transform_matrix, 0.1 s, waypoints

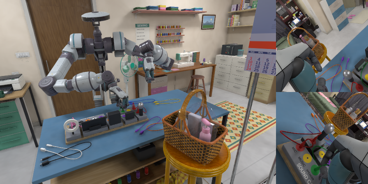R 590 135 70, 8 -8 -99, 77 64 1, 0, tips 23 48 134, 27 68 136, 9 55 82. L 638 328 266, 1 0 -100, -100 0 -1, 9, tips 24 -37 133, 26 -79 136, 8 -54 92. Base. Camera 1617 83 576, -92 16 -35, 19 98 -4
right matrix: -0.636 0.768 0.078 0.590 0.764 0.640 -0.076 0.135 -0.109 0.011 -0.994 0.070; gripper: 0.000; thumb: 0.023 0.048 0.134; index: 0.027 0.068 0.136; middle: 0.009 0.055 0.082
left matrix: 0.004 -1.000 0.007 0.638 -1.000 -0.004 0.002 0.328 -0.002 -0.007 -1.000 0.266; gripper: 0.009; thumb: 0.024 -0.037 0.133; index: 0.026 -0.079 0.136; middle: 0.008 -0.054 0.092
base: 0.000 0.000 0.000

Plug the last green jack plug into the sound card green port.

right matrix: -0.636 0.768 0.078 0.590 0.764 0.640 -0.076 0.135 -0.108 0.011 -0.994 0.070; gripper: 0.002; thumb: 0.024 0.040 0.134; index: 0.026 0.077 0.135; middle: 0.009 0.053 0.089
left matrix: 0.002 -1.000 0.007 0.638 -1.000 -0.002 -0.002 0.328 0.002 -0.007 -1.000 0.264; thumb: 0.025 -0.036 0.133; middle: 0.008 -0.054 0.091
